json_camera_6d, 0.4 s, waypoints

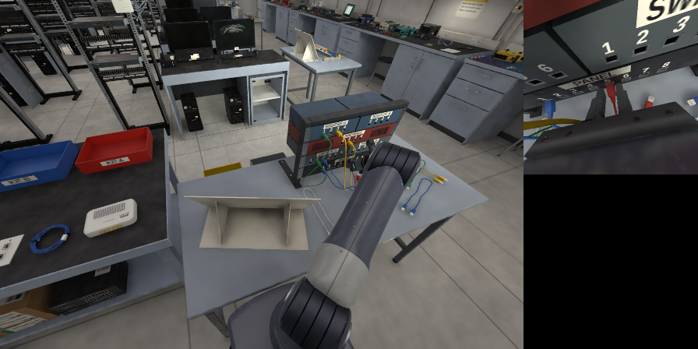R 422 -47 980, -23 3 97, 94 -25 23, 21. Base. Head -20 45. Camera 753, 0 -71 -71
{"arm": {"position": [0.422, -0.047, 0.980], "rotation": [-0.248, -0.968, -0.032, 0.941, -0.249, 0.229], "gripper": 0.021}, "base": [0.000, 0.000, 0.000], "head": [-0.351, 0.785]}

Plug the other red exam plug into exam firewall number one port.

{"arm": {"position": [0.428, -0.045, 0.956], "rotation": [-0.242, -0.970, -0.032, 0.944, -0.243, 0.222], "gripper": 0.025}, "base": [0.000, 0.000, 0.000], "head": [-0.350, 0.785]}
